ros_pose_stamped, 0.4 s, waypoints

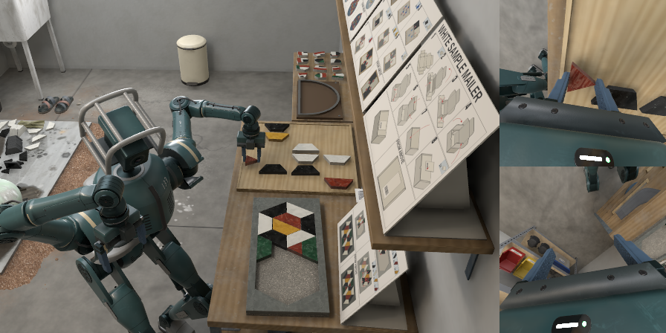R 320 -266 1160, 0 0 -100, 0 100 0, 110. L 115 533 884, -1 0 -100, 85 53 -1, 47. Base. Camera 1139 -766 2130, -49 62 -61, 79 61 -3
right_pose: {position: {x: 0.3201, y: -0.2661, z: 1.1604}, orientation: {x: 0.000, y: 1.000, z: 0.000, w: 0.000}}
right_gripper: {position: 0.1100}
left_pose: {position: {x: 0.1153, y: 0.5335, z: 0.8842}, orientation: {x: -0.487, y: -0.873, z: 0.003, w: 0.005}}
left_gripper: {position: 0.0475}
base: {forward: 0.0000, left: 0.0000, turn_left: 0.000}

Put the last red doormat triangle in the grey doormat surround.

right_pose: {position: {x: 0.3202, y: -0.2661, z: 1.1607}, orientation: {x: 0.000, y: 1.000, z: 0.000, w: 0.000}}
left_pose: {position: {x: 0.1629, y: 0.5002, z: 0.9110}, orientation: {x: -0.487, y: -0.873, z: -0.001, w: 0.006}}
left_gripper: {position: 0.0379}
base: {forward: 0.0004, left: -0.0004, turn_left: 0.001}
